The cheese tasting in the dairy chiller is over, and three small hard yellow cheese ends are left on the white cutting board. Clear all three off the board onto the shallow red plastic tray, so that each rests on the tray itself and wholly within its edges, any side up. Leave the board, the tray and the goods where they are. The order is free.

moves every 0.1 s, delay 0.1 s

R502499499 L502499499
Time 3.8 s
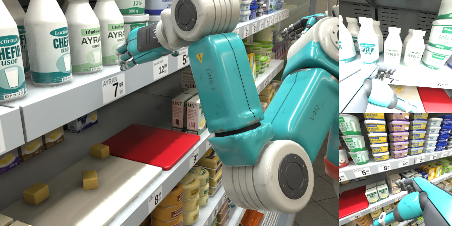C520 R580533488422557474469501595064t510492581i514569582m503570583r492570580l481569568e646545450 L491526386506553584600498495064t510508581i514431582m503430583r492430580l481431568e528554341

R502501499 L502501499
R501507499e503504500 L501506499e499507501
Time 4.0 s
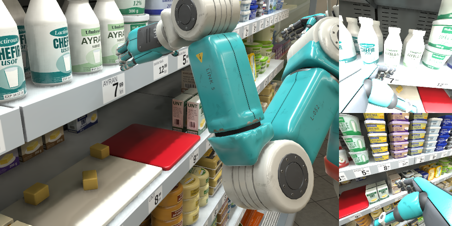C520 R580533488422557474469501595064t510492581i514569582m503570583r492570580l481569568e646545450 L491526386506553584600498495064t510508581i514431582m503430583r492430580l481431568e528555341

R501514499e505509501 L501513499e498515502
R502519499e505515501 L502520499e498521502
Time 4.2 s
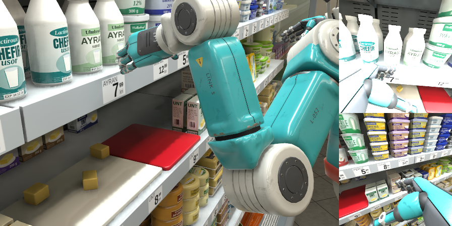C520 R580536488422557474469501595064t510492581i514569582m503570583r492570580l481569568e647547450 L491529386506553584600498495064t510508581i514431582m503430583r492430580l481431568e528558342

R502524499e504519500 L502525499e501525502
R501526498e503521499 L501526499e502526502
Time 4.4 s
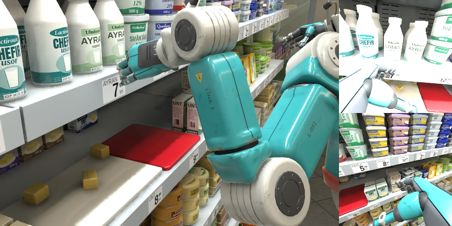C520 R580542488422557474469501595064t510492581i514569582m503570583r492570580l481569568e648551450 L491534386506553584600498495064t510508581i514431582m503430583r492430580l481431568e528563342

R501523498e502520500 L501523498e500523502
R502522499e502520500 L502522498e499523502
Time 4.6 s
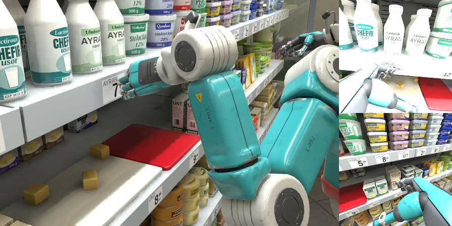C520 R580547488422557474469501595064t510492581i514569582m503570583r492570580l481569568e648555450 L491540386506553584600498495064t510508581i514431582m503430583r492430580l481431568e528568342

R502521499e501520501 L502521499e499522501
R501521499e501520501 L501520499e499521501
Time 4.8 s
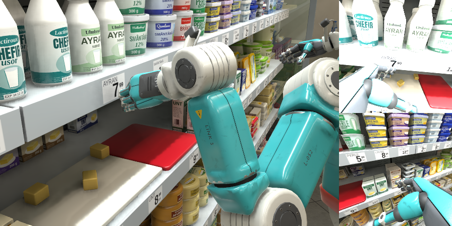C520 R580552488422557474469501595064t510492581i514569582m503570583r492570580l481569568e649559450 L491545386506553584600498495064t510508581i514431582m503430583r492430580l481431568e528573343

R501520499e501519501 L501520499e499520501
R501519499e501519501 L501519499e498520501
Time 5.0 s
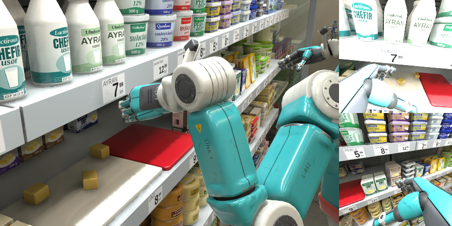C520 R580556488422557474469501595064t510492581i514569582m503570583r492570580l481569568e649563450 L491549386506553584600498495064t510508581i514431582m503430583r492430580l481431568e528578343

R502521499e501520501 L501521499e499522501
R502522499e501520501 L501521499e499522502
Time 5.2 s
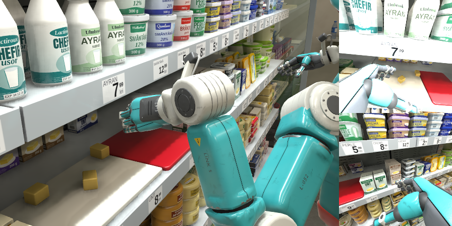C520 R580561488422557474469501595064t510492581i514569582m503570583r492570580l481569568e650568450 L491553386506553584600498495064t510508581i514431582m503430583r492430580l481431568e528582343

R501520499e501519501 L502520499e499521502
R501517498e500517501 L502517499e497519501
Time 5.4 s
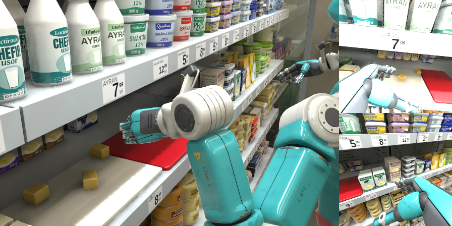C520 R580565488422557474469501595064t510492581i514569582m503570583r492570580l481569568e650572450 L491558386506553584600498495064t510508581i514431582m503430583r492430580l481431568e528587343

R501512498e500515502 L501513499e495515501
R501506499 Le495508501
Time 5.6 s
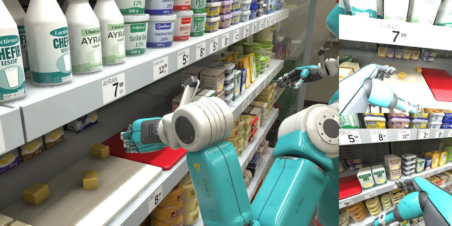C520 R580568488422557474469501595064t510492581i514569582m503570583r492570580l481569568e650575450 L491561386506553584600498495064t510508581i514431582m503430583r492430580l481431568e527590344

hold
hold
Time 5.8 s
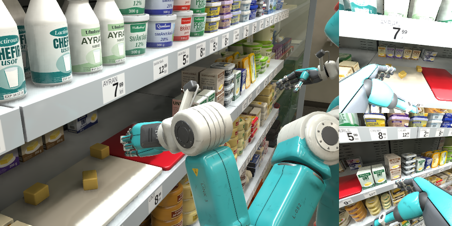C520 R580568488422557474469501595064t510492581i514569582m503570583r492570580l481569568e650576451 L491561386506553584600498495064t510508581i514431582m503430583r492430580l481431568e526591344

hold
hold
R502500499 L500502500499500500500t500491501i500509501m500509500r500510500l500507504
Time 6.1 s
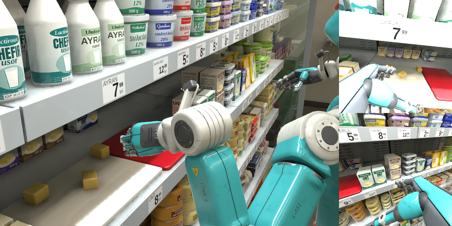C520 R580568488422557474469501595064t510492581i514569582m503570583r492570580l481569568e650576451 L491561386506553584600498495064t510508581i514431582m503430583r492430580l481431568e526591344

L498504503498499501500t500493501i500505501m500502500r500506500l500504502
L492510509494497502500t501476501i500512502m500507500r500506500l500505502
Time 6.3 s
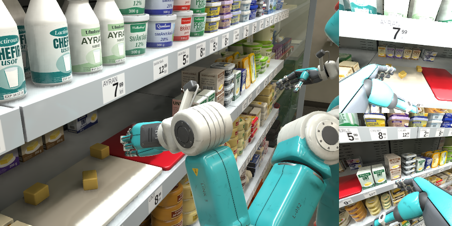C520 R580569488422557474469501595064t510492581i514569582m503570583r492570580l481569568e650576451 L491562386505554584600498495058t510503582i514436583m503435583r492435580l481435569e527591344

L485516515490495502500t500497500i500503500m500505500r500505500l500502501
L479521519487493503500t500499499i500501499m500505500l500504502
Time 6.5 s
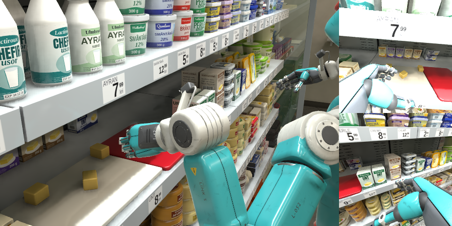C520 R580569488422557474469501595064t510492581i514569582m503570583r492570580l481569568e650576451 L488565389502559581600499498044t510493583i514440584m503437583r492437580l481437570e526590344

L476525522485492503500m500504500
L476525523484492504500i500501499
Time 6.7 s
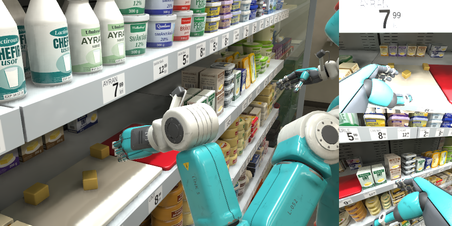C520 R580569488422557474469501595064t510492581i514569582m503570583r492570580l481569568e650576451 L483570393497566575600501503045t510495583i514440583m503440583r492441580l481439571e524589344

L476524522484492504500t501483498i500509500m500506499
L476522521484492504500t499500500i500502500m500501500
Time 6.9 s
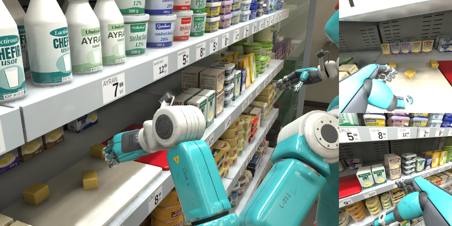C520 R580569488422557474469501595064t510492581i514569582m503570583r492570580l481569568e650576451 L477575398491575566600504509044t510495582i514441583m503442583r492441580l481440572e521586345

L476521520484492504500
L477519519484491504500t499509500
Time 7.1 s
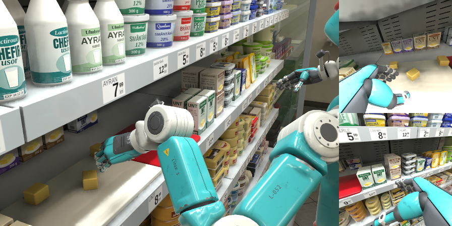C520 R580569488422557474469501595064t510492581i514569582m503570583r492570580l481569568e650576451 L472580403486582556599508514036t510490582i514444583m503444583r492441580l481440572e517583347

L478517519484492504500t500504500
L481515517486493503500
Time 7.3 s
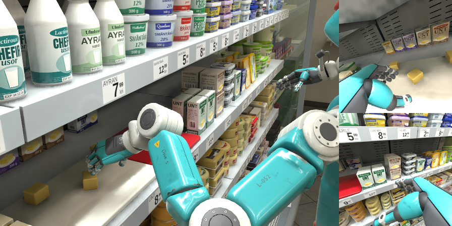C520 R580569488422557474469501595064t510492581i514569582m503570583r492570580l481569568e650576451 L467585407480587544597513519043t509495582i514442583m503443583r492441580l481441572e512578351

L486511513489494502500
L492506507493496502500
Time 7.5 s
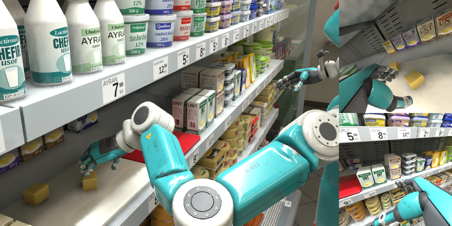C520 R580569488422557474469501595064t510492581i514569582m503570583r492570580l481569568e650576451 L462588410476591535596517522044t510496582i514442583m503442583r492441580l481441572e508574355

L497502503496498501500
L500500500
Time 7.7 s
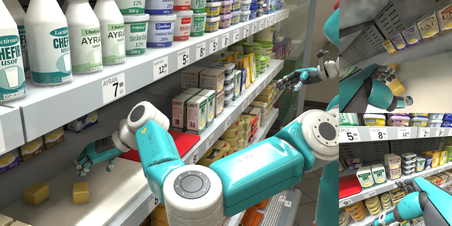C520 R580569488422557474469501595064t510492581i514569582m503570583r492570580l481569568e650576450 L460589411475592530595519523044t510496582i514442583m503442583r492441580l481441572e507572356

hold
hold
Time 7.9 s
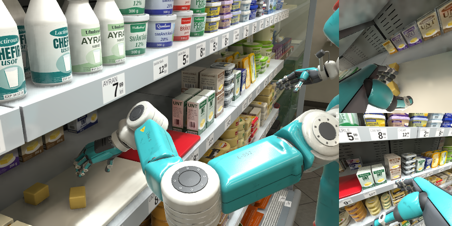C520 R580569488422557474469501595064t510492581i514569582m503570583r492570580l481569568e650576450 L460589411475592529595519523044t510496582i514442583m503442583r492441580l481441572e507572357

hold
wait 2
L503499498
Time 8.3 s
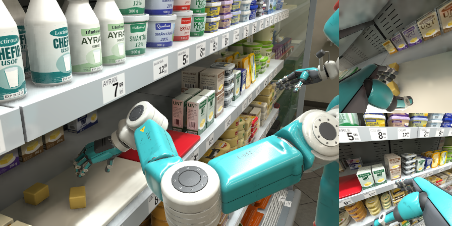C520 R580569488422557474469501595064t510492581i514569582m503570583r492570580l481569568e650576450 L460589412475592529595519523044t510496582i514442583m503442583r492441580l481441572e507572357

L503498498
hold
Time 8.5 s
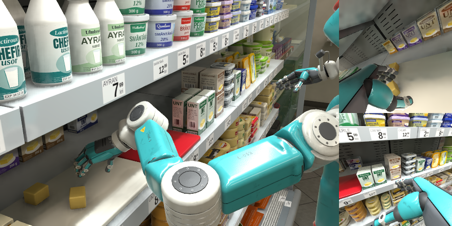C520 R580569488422557474469501595064t510492581i514569582m503570583r492570580l481569568e650576450 L460589411475592529595519523044t510496582i514442583m503442583r492441580l481441572e507572356

L502499499
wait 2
L501499496
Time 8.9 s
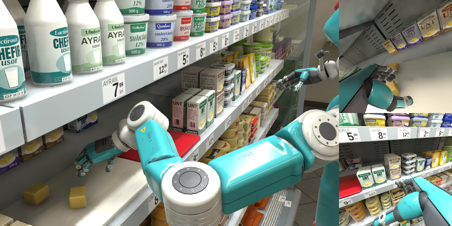C520 R580569488422557474469501595064t510492581i514569582m503570583r492570580l481569568e650576450 L461589411475592529595519523044t510496582i514442583m503442583r492441580l481441572e507572356

L500499492
L499499482
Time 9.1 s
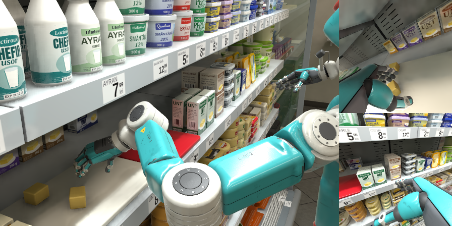C520 R580569488422557474469501595064t510492581i514569582m503570583r492570580l481569568e650576450 L460589410475592529595519523044t510496582i514442583m503442583r492441580l481441572e508573356

L497499472500501501500e511510485
L496500467e513510483
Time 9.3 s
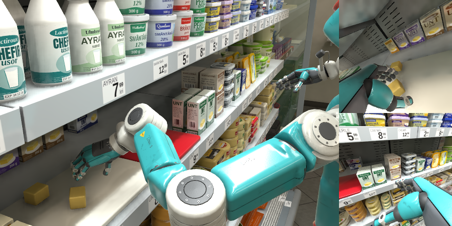C520 R580569488422557474469501595064t510492581i514569582m503570583r492570580l481569568e650576450 L459589405474592529595519523044t510496582i514442583m503442583r492441580l481441572e510576352

L496500468500501500500
L497499477500501500500
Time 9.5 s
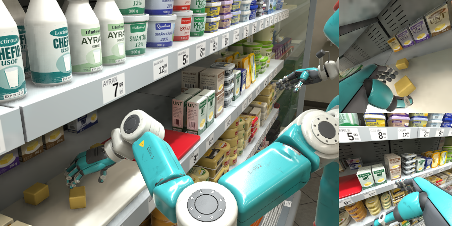C520 R580569488422557474469501595064t510492581i514569582m503570583r492570580l481569568e650576451 L458589398475592529596519522044t510496582i514442583m503442583r492441580l481441572e513578349

L499499488
L501499495
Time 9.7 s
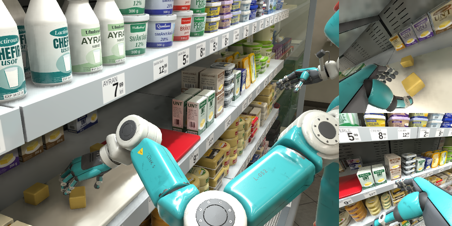C520 R580569488422557474469501595064t510492581i514569582m503570583r492570580l481569568e650576451 L458589395475592530596519522044t510496582i514442583m503442583r492441580l481441572e515579348

hold
hold
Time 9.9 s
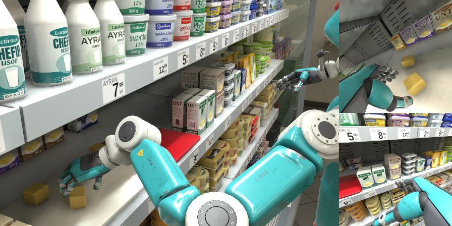C520 R580569488422557474469501595064t510492581i514569582m503570583r492570580l481569568e650576451 L458589395475592529596519522044t510496582i514442583m503442583r492441580l481441572e515579347

hold
L499500502
L497502505
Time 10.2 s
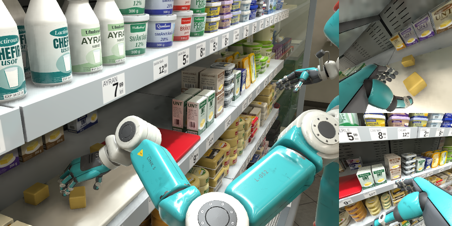C520 R580569488422557474469501595064t510492581i514569582m503570583r492570580l481569568e650576451 L457589395475592529596519522044t510496582i514442583m503442583r492441580l481441572e514579348

L494507509
L492512511t500495500i500505500m500505500r500505500l500504500
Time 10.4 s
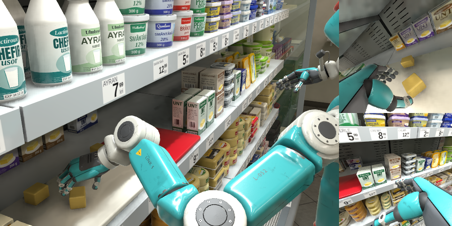C520 R580569488422557474469501595064t510492581i514569582m503570583r492570580l481569568e650576451 L456590396475592529596519522044t510496582i514442583m503442583r492441580l481441572e513578349

L494516509l500505500
L497517504t500495500i500505500m500505500r500505500l500504500
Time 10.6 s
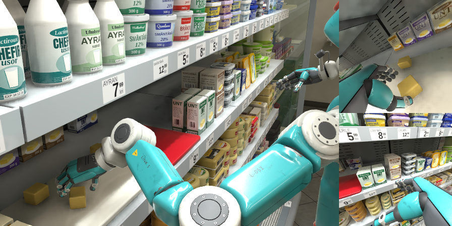C520 R580569488422557474469501595064t510492581i514569582m503570583r492570580l481569568e650576451 L454593399475592529596519522039t510494582i514445583m503445583r492444580l482443572e512578350

L500512500t500496500i500505500m500505500r500505500l500504500
L502507499t500496500i500505500m500505500r500505500l500505500
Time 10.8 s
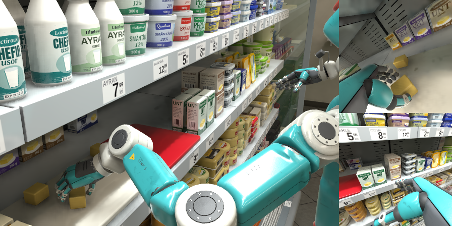C520 R580569488422557474469501595064t510492581i514569582m503570583r492570580l481569568e650576451 L453597400475592529596519522034t510491582i514447583m503448583r492447580l482446572e512578351

Lt500496500i500505500m500505500r500505500
Lt500499500i500505500m500505500r500505500l500505500
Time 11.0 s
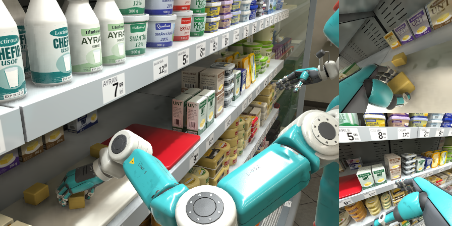C520 R580569488422557474469501595064t510492581i514569582m503570583r492570580l481569568e650576451 L453598400475592529596519522029t510489582i514450583m503451583r492450580l482449572e512579351

Lt500497500i500502500m500501500r500506500l500505500
Lt501489498i500504499m500502499
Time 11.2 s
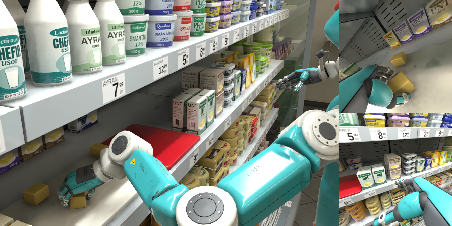C520 R580569488422557474469501595064t510492581i514569582m503570583r492570580l481569568e650576451 L454598400475592529596519522028t510490582i514452583m503453583r492453581l482452572e512579351

Lt501481495i500507498m500502498r500502499
Lt501480495i500508498m500503499r500503499l500501500
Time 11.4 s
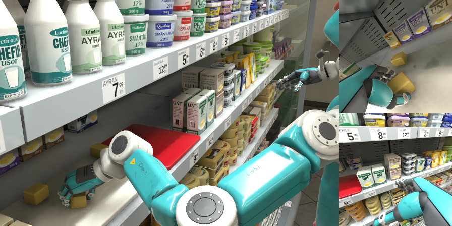C520 R580569488422557474469501595064t510492581i514569582m503570583r492570580l481569568e650576451 L454598400475592529596519522027t511489582i514452583m503452583r492454581l482454572e512579351

L502496499t500480495i500510498m500505499l500502500
L503491500t500482496m500506499
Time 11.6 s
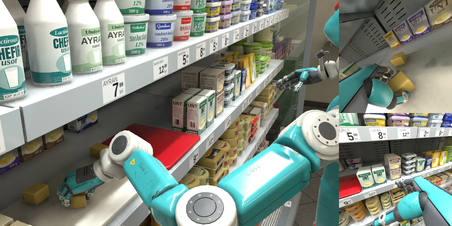C520 R580569488422557474469501595064t510492581i514569582m503570583r492570580l481569568e650576451 L453598400475592529596519522026t511487582i514451583m503452583r491453581l482455572e512579351

L504482502t500482495
L505477503
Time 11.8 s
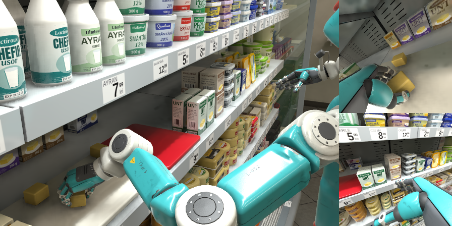C520 R580569488422557474469501595064t510492581i514569582m503570583r492570580l481569568e650576451 L454596400475592529596519522026t511488582i514452583m502453583r491453581l482456572e512578351

L505480502
L504487501e497493501
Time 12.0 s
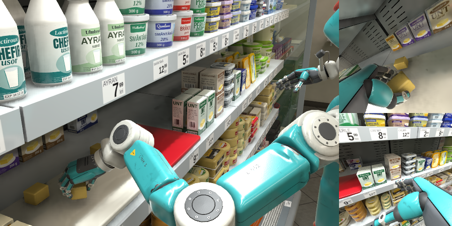C520 R580569488422557474469501595064t510492581i514569582m503570583r492570580l481569568e650576451 L455591401475592529596519522026t511488582i514452583m502453583r491453581l482456572e511577352

L503493500
hold
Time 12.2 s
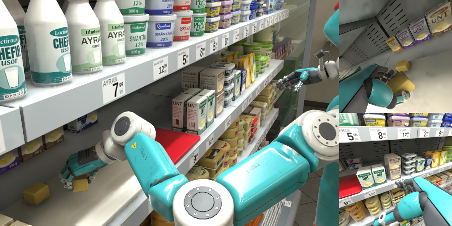C520 R580569488422557474469501595064t510492581i514569582m503570583r492570580l481569568e650576451 L455589401475592529596519522026t511488582i514452583m502453583r491453581l482456572e511576352

Lt499481495
hold
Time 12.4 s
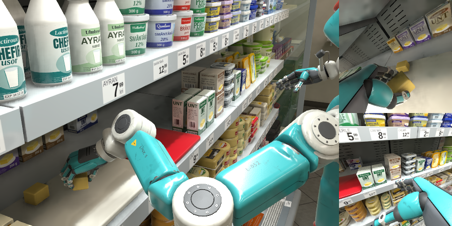C520 R580569488422557474469501595064t510492581i514569582m503570583r492570580l481569568e650576451 L455589401475592529596519522026t511488582i514452583m502453583r491453581l482456572e511576352

hold
L503499502
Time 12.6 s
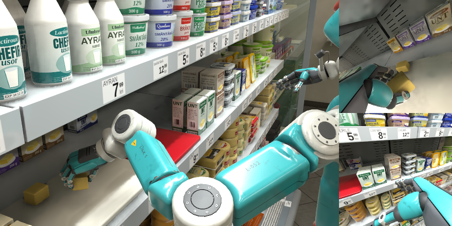C520 R580569488422557474469501595064t510492581i514569582m503570583r492570580l481569568e650576451 L455589401475592529596519522026t510488582i514452583m502453583r491453581l482456572e511576352

L506499506
L513499517
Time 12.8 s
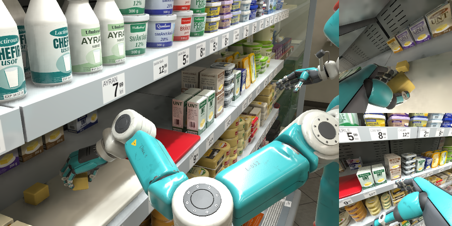C520 R580569488422557474469501595064t510492581i514569582m503570583r492570580l481569568e650576451 L455589402475592529596519522026t510488582i514452583m502453583r491453581l482456572e510575352

L520499529
L526499539
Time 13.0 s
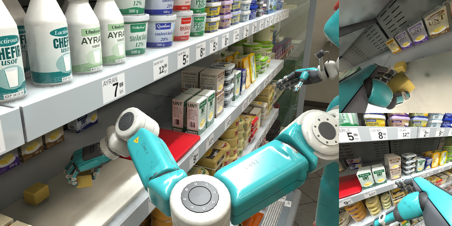C520 R580569488422557474469501595064t510492581i514569582m503570583r492570580l481569568e650576451 L458589407475592529596519522026t510488582i514452583m502453583r491453581l482456572e508574355

L529499545
L531499546
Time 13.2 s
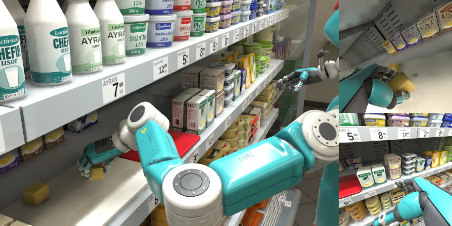C520 R580569488422557474469501595064t510492581i514569582m503570583r492570580l481569568e650576451 L464589416475592529596519522026t510488582i514452583m502453583r491453581l482456572e505568360

L532499546
L531499546501499500500
